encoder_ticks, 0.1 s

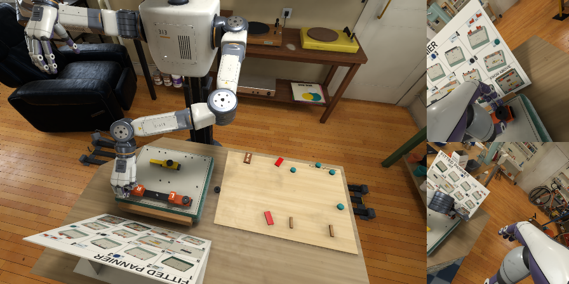R joints 113 69 -67 128 -88 101 -122, 408 -265 451, 0 0 -100, 100 0 0, 96, tips 15 -12 123, 21 106 124, 4 106 125, -13 107 122, -28 104 102. L joints 74 6 -88 74 38 -77 79, 638 -60 109, 0 -1 -100, -100 -9 0, 25, tips 13 -27 123, 23 -70 126, 6 -65 125, -10 -43 56, -22 -41 51. Torso joints 786. Base. Camera 889 315 772, -61 -13 -78, -21 98 -1
3338,2836,1281,3506,1050,3193,661,96,15,-12,123,21,106,124,4,106,125,-13,107,122,-28,104,102,2884,2111,1052,2888,2478,1177,2950,25,13,-27,123,23,-70,126,6,-65,125,-10,-43,56,-22,-41,51,786,0,0,2048

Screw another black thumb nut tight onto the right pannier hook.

3338,2837,1281,3506,1050,3193,661,96,15,-12,123,21,106,124,4,106,125,-13,107,122,-28,104,102,2886,2098,1052,2872,2480,1162,2955,21,15,-29,124,24,-64,125,6,-66,125,-10,-40,66,-21,-39,60,786,0,0,2048
